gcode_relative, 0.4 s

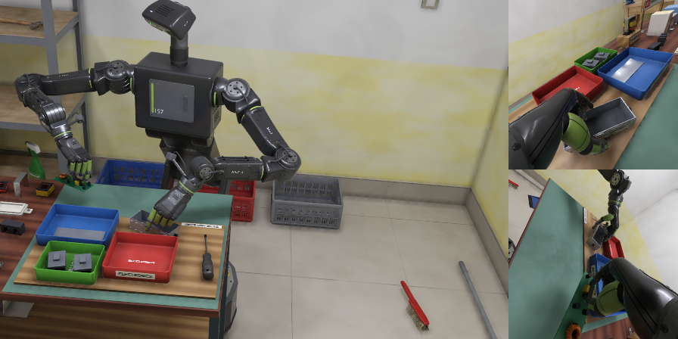R 414 -208 103, 20 -2 -98, 29 95 4, 11, tips 16 29 124, 16 65 125, 7 45 63, -10 43 56, -22 42 51. L 490 88 54, -11 -39 -91, -96 29 -1, 47, tips 15 -4 124, 15 -89 126, 7 -43 74, -10 -40 66, -21 -39 59. Base. Camera 1926 640 1165, -85 -15 -51, -22 97 7

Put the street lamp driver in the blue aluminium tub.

T1 G91 G1 X0.0 Y0.0 Z0.0 A0.0 B0.0 C0.0 S0.0
T2 G91 G1 X1.2 Y0.7 Z0.7 A0.0 B0.0 C0.0 S45.2
T2 M100 (thumb) 0.0 -2.9 0.0
T2 M100 (index) 0.0 1.6 0.0
